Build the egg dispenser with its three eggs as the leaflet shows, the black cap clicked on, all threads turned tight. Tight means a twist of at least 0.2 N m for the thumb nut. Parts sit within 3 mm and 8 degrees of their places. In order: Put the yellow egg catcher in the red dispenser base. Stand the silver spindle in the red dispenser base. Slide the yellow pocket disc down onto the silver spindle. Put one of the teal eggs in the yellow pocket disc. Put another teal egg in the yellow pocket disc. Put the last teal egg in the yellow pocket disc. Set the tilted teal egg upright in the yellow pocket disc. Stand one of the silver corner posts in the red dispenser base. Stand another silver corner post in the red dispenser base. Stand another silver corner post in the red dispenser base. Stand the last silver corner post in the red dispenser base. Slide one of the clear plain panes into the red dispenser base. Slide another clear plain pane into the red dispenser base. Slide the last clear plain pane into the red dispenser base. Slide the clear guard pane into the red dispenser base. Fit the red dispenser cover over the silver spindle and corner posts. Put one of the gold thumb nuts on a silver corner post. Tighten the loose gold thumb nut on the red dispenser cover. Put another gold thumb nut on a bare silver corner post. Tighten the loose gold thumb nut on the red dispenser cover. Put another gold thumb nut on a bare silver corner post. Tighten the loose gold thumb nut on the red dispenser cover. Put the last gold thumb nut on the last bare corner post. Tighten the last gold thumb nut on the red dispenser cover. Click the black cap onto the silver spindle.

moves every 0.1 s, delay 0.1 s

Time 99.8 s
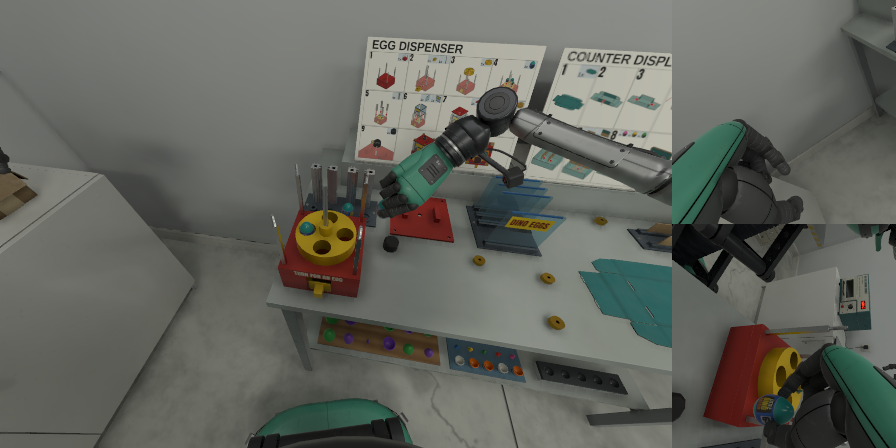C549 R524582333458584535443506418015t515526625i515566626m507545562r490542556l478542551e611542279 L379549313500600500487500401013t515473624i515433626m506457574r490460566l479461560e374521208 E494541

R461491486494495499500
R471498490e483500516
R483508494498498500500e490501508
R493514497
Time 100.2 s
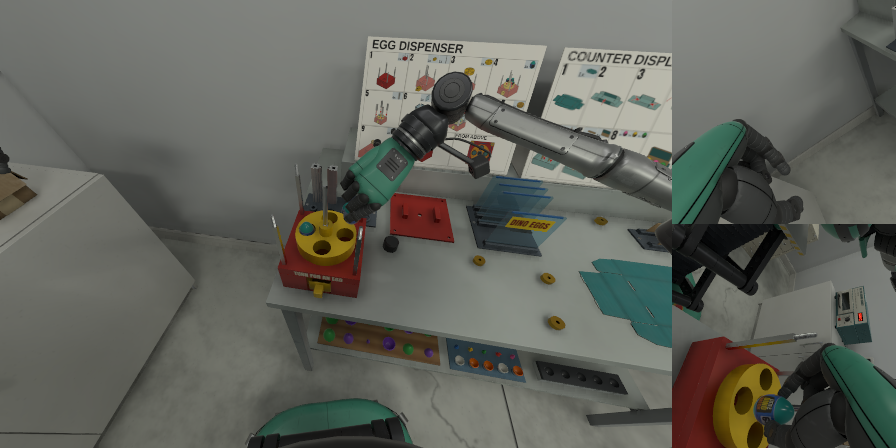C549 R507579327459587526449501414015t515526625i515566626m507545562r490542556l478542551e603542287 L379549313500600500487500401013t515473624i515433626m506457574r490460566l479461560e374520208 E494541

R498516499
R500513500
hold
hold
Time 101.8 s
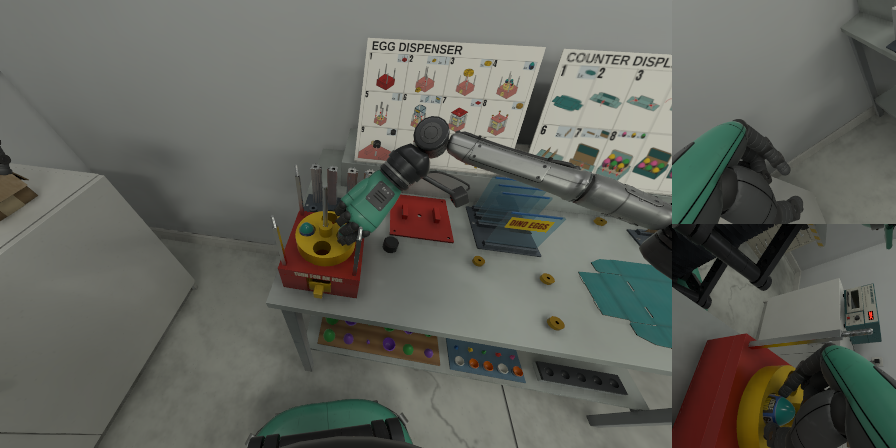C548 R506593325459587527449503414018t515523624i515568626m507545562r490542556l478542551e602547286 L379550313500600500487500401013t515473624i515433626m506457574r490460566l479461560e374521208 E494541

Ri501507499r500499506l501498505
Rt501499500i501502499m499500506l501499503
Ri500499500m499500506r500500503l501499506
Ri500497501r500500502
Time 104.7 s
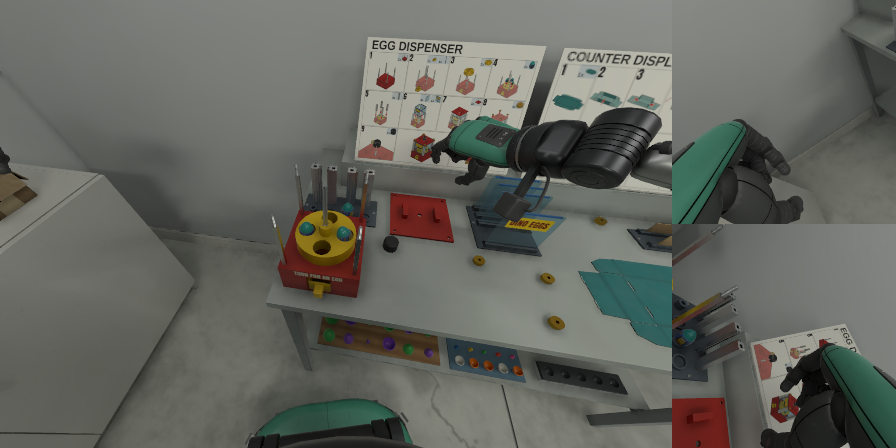C548 R552567346508587549436467569027t515518624i515576625m506544574r490540566l478539560e627531248 L379549313500600500487500401013t515473624i515433626m506457574r490460566l479461560e374521208 E494541

R464492521495533509500e464522575
R459492520494533509500
R457495519494533509500
R458497518494533509500
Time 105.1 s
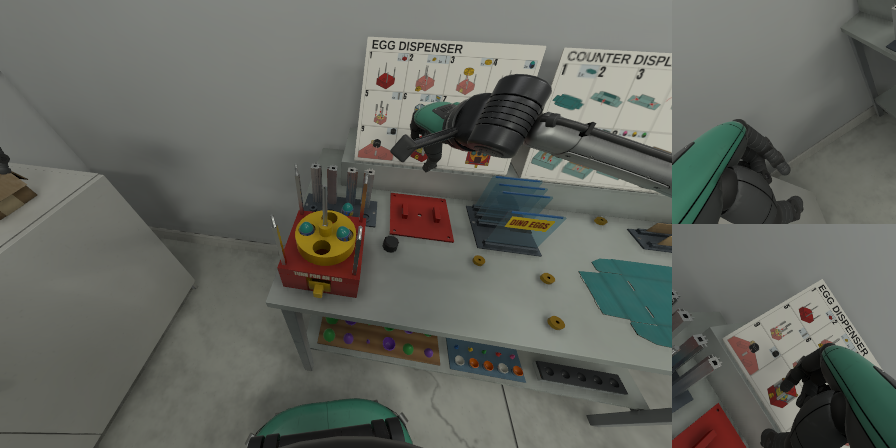C549 R539564354516592536480467592027t515518624i515576625m506544574r490540566l478539560e613541277 L379549313500600500487500401013t515473624i515433626m506457574r490460566l479461560e374520208 E494541

R461503515494534509500
R464508513494534509500
R468517511495533508500e438505527
R472524510496533508500e444502519
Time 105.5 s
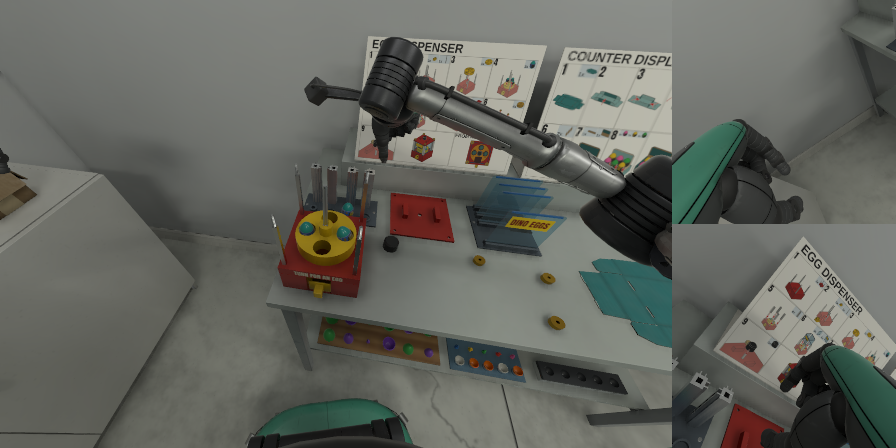C549 R523565360515597519531477592027t515518624i515576625m506544574r490540566l478539560e585545298 L379549313500600500487500401013t515473624i515433626m506457574r490460566l479461560e374520208 E494541

R477532508496533508500e454492514
R481539505496533508500e460487511
R486542504497533508500e462493507
R487545503498533508500e462505502
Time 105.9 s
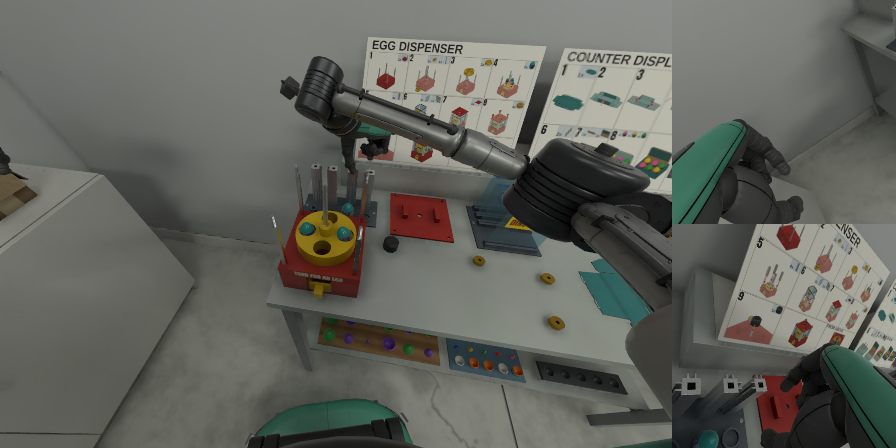C549 R513579363510599506573488568027t515518624i515576625m506544574r490540566l478539560e565543304 L379549313500600500487500401013t515473624i515433626m506457574r490460566l479461560e374521208 E494541

R489546502498530507500e464507500
R491543501498526506500e468504499
R495532502499516504500e479503498
R498521501500506502500
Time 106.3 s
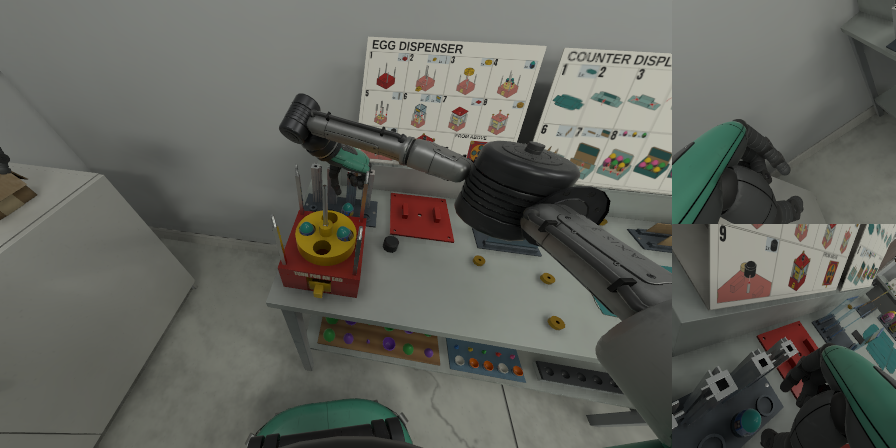C549 R508598363502600500595498530027t515518624i515576625m506544574r490540566l478539560e550545304 L379549313500600500487500401013t515473624i515433626m506457574r490460566l479461560e374521208 E494541

R500511500
hold
hold
hold
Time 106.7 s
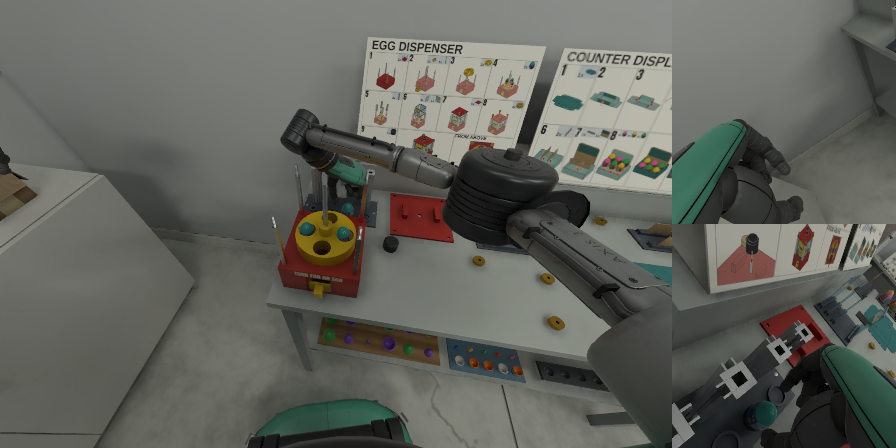C548 R507604364500600500597500525027t515518624i515576625m506544574r490540566l478539560e547546303 L379549313500600500487500401013t515473624i515433626m506457574r490460566l479461560e374521208 E494541

R500509499
R501517499
R501520499
R501517500
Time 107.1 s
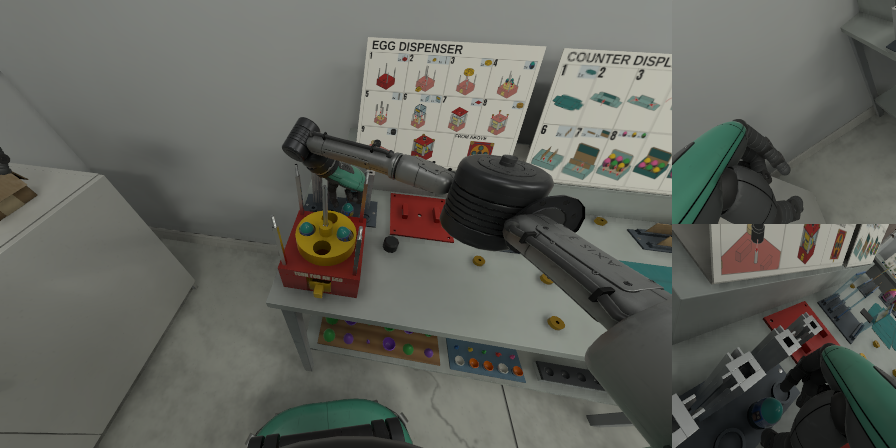C548 R507609364500600500597500525027t515518624i515576625m506544574r490540566l478539560e547548303 L379549313500600500487500401013t515473624i515433626m506457574r490460566l479461560e374521208 E494541

R500511500
R499506498500499500500
hold
Rt500504500i500497500
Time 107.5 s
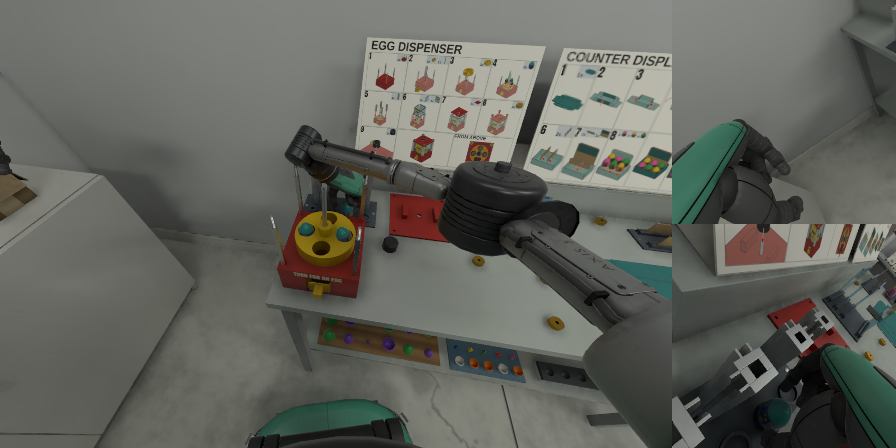C549 R507612364499600501597500525027t515518624i515576625m506544574r490540566l478539560e546550302 L379549313500600500487500401013t515473624i515433626m506457574r490460566l479461560e374521208 E494541

Rt500506500i500495500
hold
Rt500505500i500495500
Rt500504500i500495500
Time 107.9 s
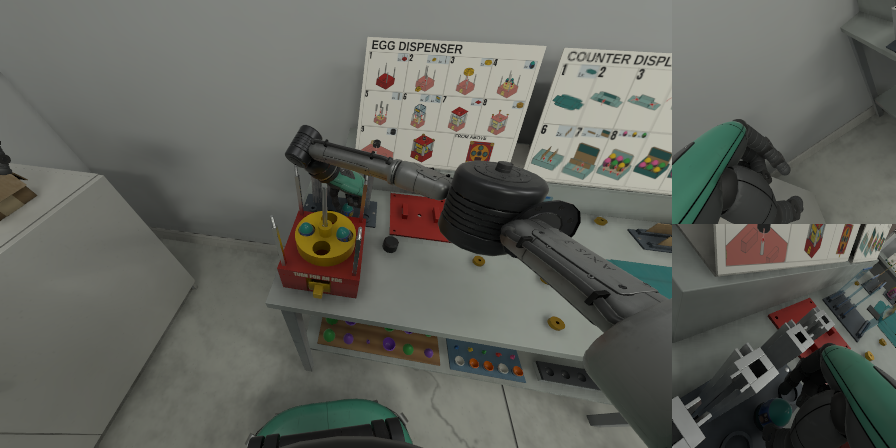C549 R507612364499600501597500525020t515523624i515572625m506544574r490540566l478539560e546550302 L379549313500600500487500401013t515473624i515433626m506457574r490460566l479461560e374521208 E494541

Rt500504500i500495500
Rt500504500i500495500
Rt500505500i500495500
Rt499500500i499499500
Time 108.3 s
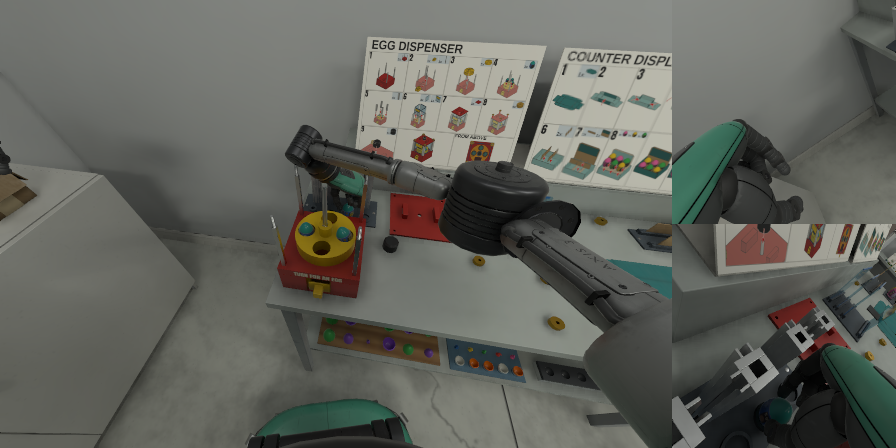C549 R507612364500600501597500525013t515527625i516567626m506544574r490540566l478539560e546550302 L379549313500600500487500401013t515473624i515433626m506457574r490460566l479461560e374521208 E494541

Rt500504499i500495499m500500499r500500499
R498503496t500509497i501491497m500500497r500500497l501500497
hold
Rt500510498i501491498m500500497r500500497
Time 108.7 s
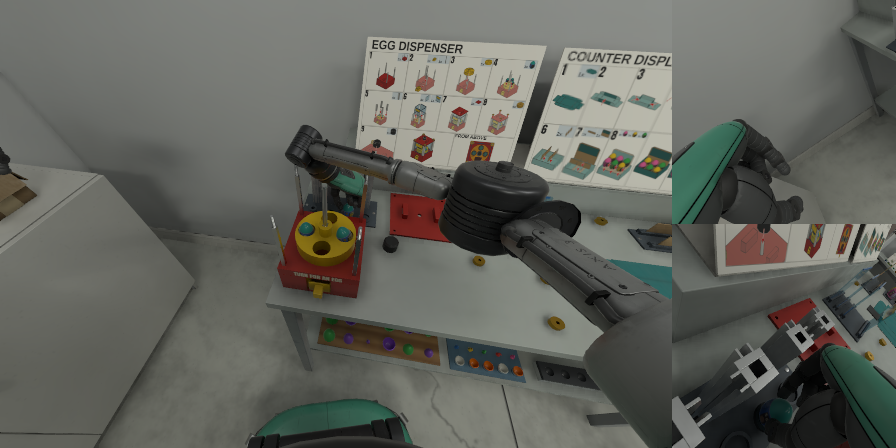C549 R507612364500600501597500525011t515528624i515565625m506544572r490540564l479539558e546550302 L379549313500600500487500401013t515473624i515433626m506457574r490460566l479461560e374521208 E494541

Rt501510498m500500497r500500497l501501497
Rm500500497
Rt501509498m500500497r500500497l501501498
Rm500500497r500501497l500500498
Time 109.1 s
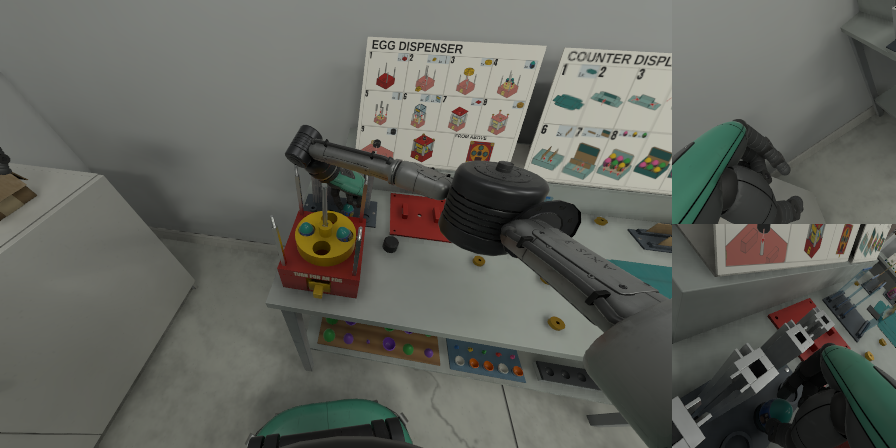C549 R507612364500600501597500525011t515528624i515564625m506544569r490540561l479540555e546550302 L379549313500600500487500401013t515473624i515433626m506457574r490460566l479461560e374520208 E494541

R498501496
R498494496m500500497r500501497l500500498
R498484496
R498475498m500500497r500501498l500501499
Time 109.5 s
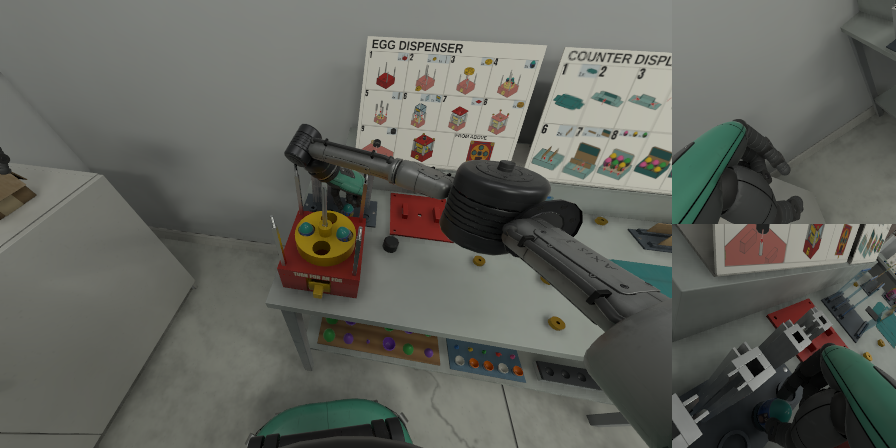C549 R507610363500600500597500525008t516531624i516562625m506544565r490541557l479540552e547550302 L379549313500600500487500401013t515473624i515433626m506457574r490460566l479461560e374520208 E494541

R500472500m500501498
R501473500t500502500i500498500r499502499e504484503
R501472500t499498502i500501502m500499511r500498510l500498508e505480504
R500472500500499500500t499499502r500498510e505479503
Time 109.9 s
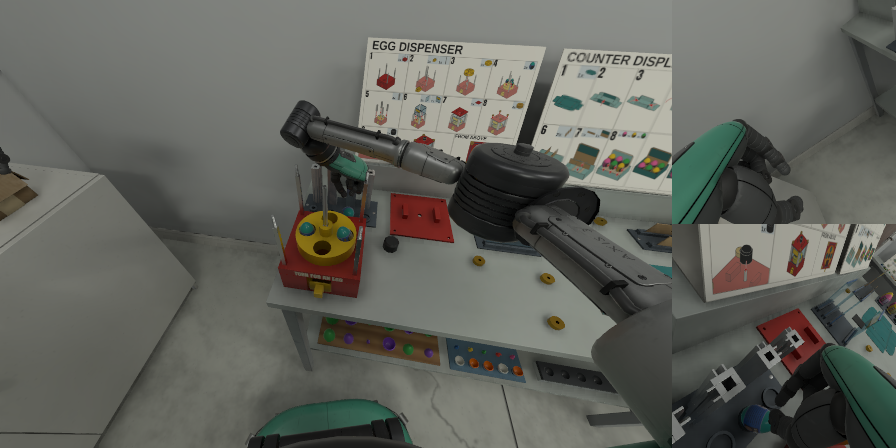C548 R507599364500600501597500525000t516537623i516556624m506545563r490542556l478541552e549545304 L379549313500600500487500401013t515473624i515433626m506457574r490460566l479461560e374521208 E494541

R499472498500497500500t499501501i500499501e505479503
R499473497500494500500t500504500i500495500e509478502
R499485497t500505500i500495500e507486501
R500496498499498500500t500504500i501495500
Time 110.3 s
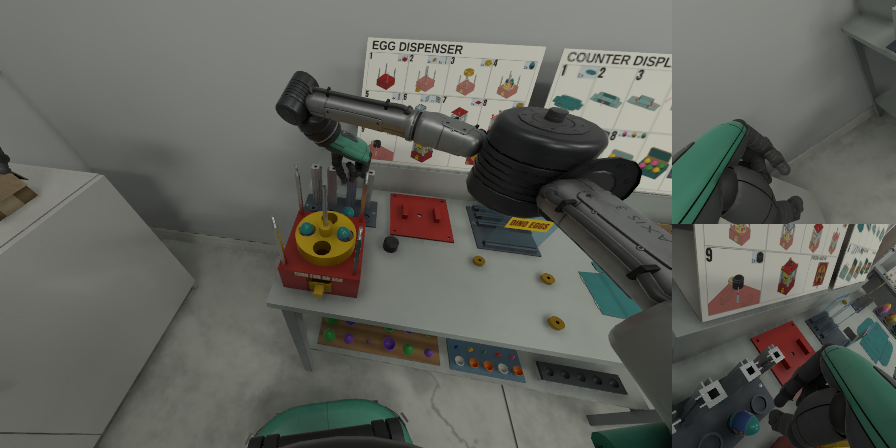C548 R507587363500600501595500531000t515538624i516555626m506543574r490540566l478539560e552536305 L379549313500600500487500401013t515473624i515433626m506457574r490460566l479461560e374520208 E494541

R500500500t500504500
Rt500503499i501495499l501500500
Rt500508497i501490496m500500497r500500498l501501498
R500499499t500506498i501492498l501500498
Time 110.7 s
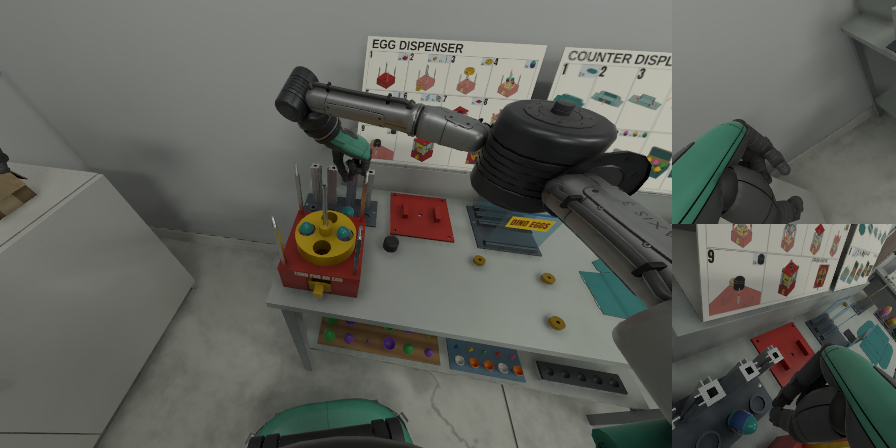C549 R507587363500600500595500531000t515540625i517552626m506543574r490540566l479539560e552534305 L379549313500600500487500401013t515473624i515433626m506457574r490460566l479461560e374520208 E494541

R500491500t500501499i500499499r500500498
R500481500t500489500i499512501m500500501r500500501l500500501e501487500
R500475500501496499500t500478500i498522500m500500503e504483500
R501474499501492498500t500479500i498522500r500500502
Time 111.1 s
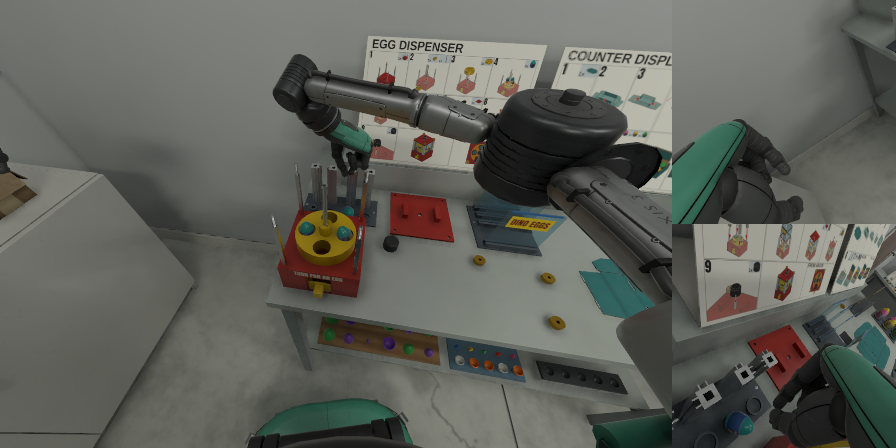C549 R507582363500600501595500532000t515536624i516557626m506543572r490540565l479539558e552532305 L379549313500600500487500401013t515473624i515433626m506457574r490460566l479461560e374520208 E494541

R500480499502483497500l500500501
R500488498504474496500t500495500
R501495498505468495500i500502500
R501499498505466494500e531491496
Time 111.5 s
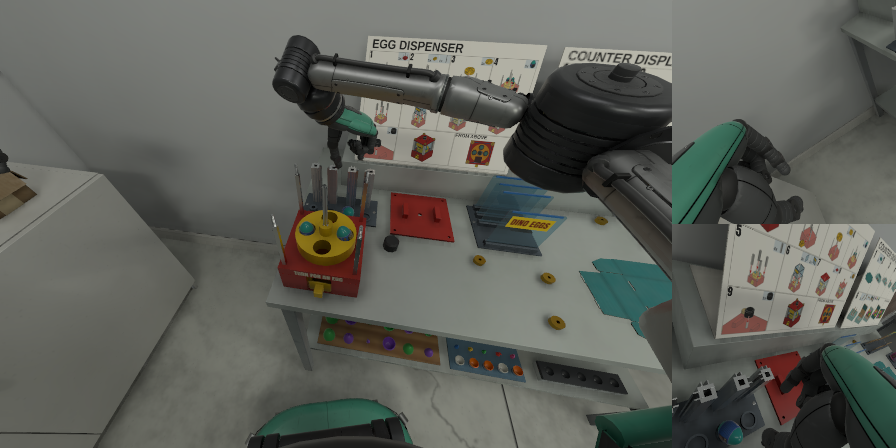C549 R507574362504600506581493558026t515518624i515575626m506543574r490540566l479539560e558527305 L379549313500600500487500401013t515473624i515433626m506457574r490460566l479461560e374520208 E494541

R501500498505466494500
R501500498505466494500
R501501497505466494500
R501500498505466495500e533495489
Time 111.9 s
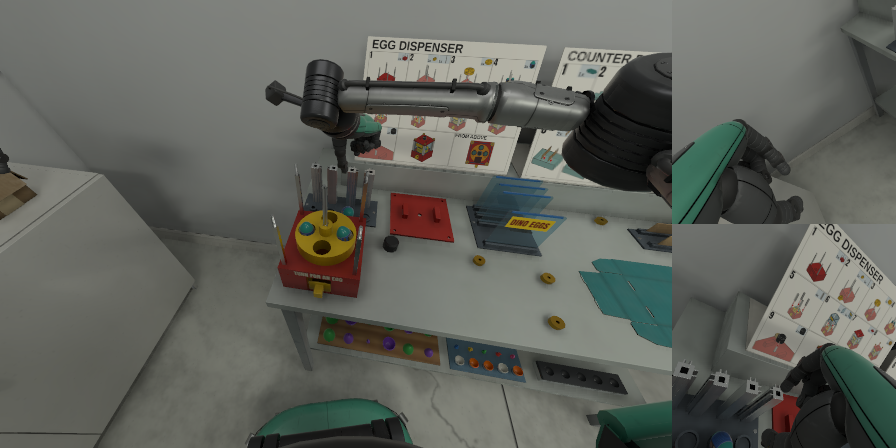C549 R507574362508599515548483586027t515518624i515576626m506543574r490540566l479539560e572524303 L379549313500600500487500401013t515473624i515433626m506457574r490460566l479461560e374520208 E494541

R501500498505466495500
R502500498505466495500
R502501498505466495500
R502501499505466495500e532501482
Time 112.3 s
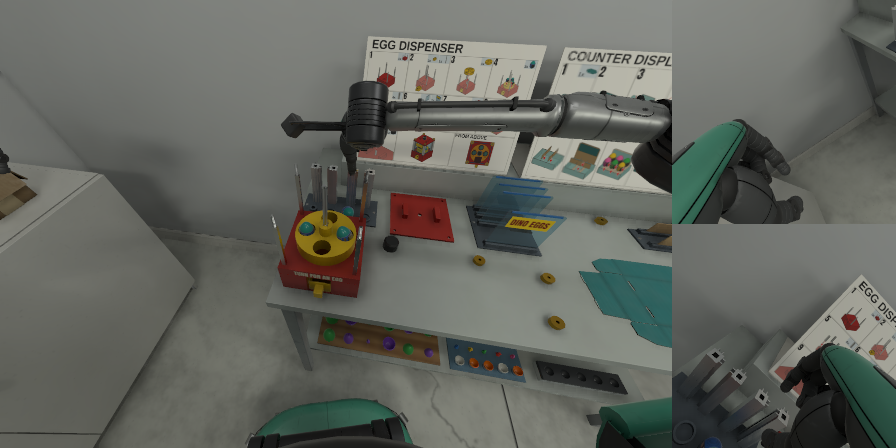C549 R507574362505596527492474596027t515518624i515576626m506543574r490540566l479539560e587523298 L379549313500600500487500401013t515473624i515433626m506457574r490460566l479461560e374520208 E494541

R502500499505466495500
R502499499505466495500
R502500499505466495500e520496484
R502500499505466495500
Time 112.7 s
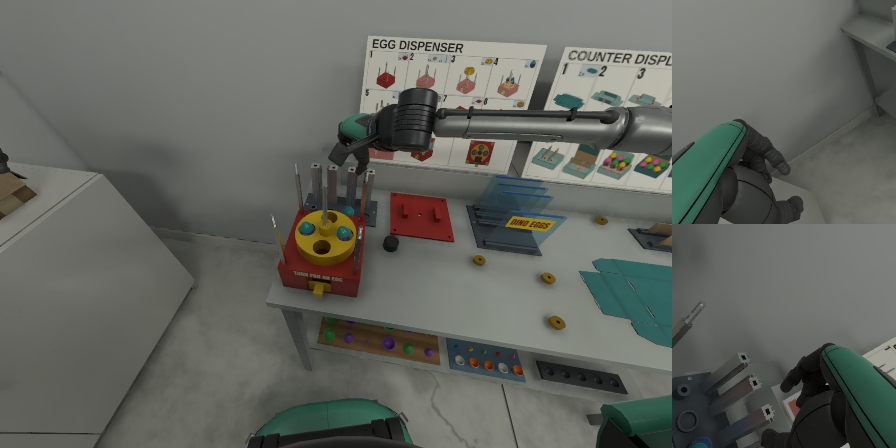C549 R508575361498594535445470578027t515518624i515576626m506543574r490540566l479539560e599523291 L379549313500600500487500401013t515473624i515433626m506457574r490460566l479461560e374520208 E494541

R502500500504469495500
R502501500503474496500
R502502501503477497500
R502503501503478497500
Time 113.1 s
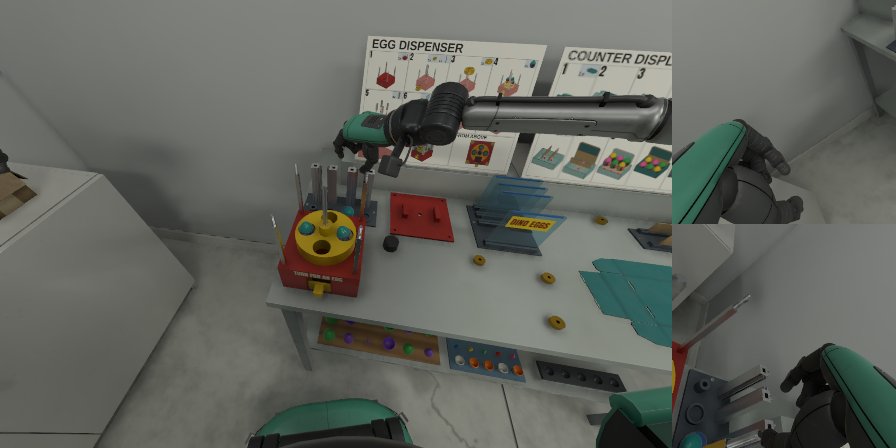C549 R508575361489592537416471545027t515518624i515576626m506543574r490540566l479539560e603520287 L379549313500600500487500401013t515473624i515433626m506457574r490460566l479461560e374520208 E494541

R501504501503479497500
R501507500503479497500
R502513500504477496500e500534504
R502522500504475496500
